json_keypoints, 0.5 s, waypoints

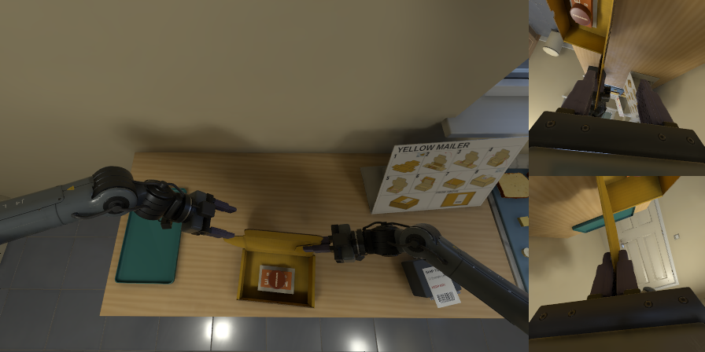R 287 -125 1026, -3 93 -37, -99 3 15, 9. L 340 95 1100, -10 -69 -72, 99 -2 -12, 60. Base. Head 0 69. Camera 216 0 1763, 36 0 -93, 0 -100 0
{"right": {"points": [290.7, -236.1, 1070.1, 301.0, -124.9, 1023.9, 272.8, -124.2, 1028.1]}, "left": {"points": [352.2, 177.8, 1186.4, 380.0, 94.1, 1095.8, 300.9, 95.5, 1105.2]}, "base": [0.0, 0.0, 0.000], "head": [0.002, 1.200]}

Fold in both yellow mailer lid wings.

{"right": {"points": [290.0, -235.6, 1071.4, 296.8, -124.7, 1025.0, 277.1, -124.0, 1028.0]}, "left": {"points": [371.2, 222.1, 1083.0, 399.8, 113.8, 1024.5, 321.0, 115.8, 1036.5]}, "base": [-0.2, -0.2, 0.000], "head": [0.004, 1.200]}
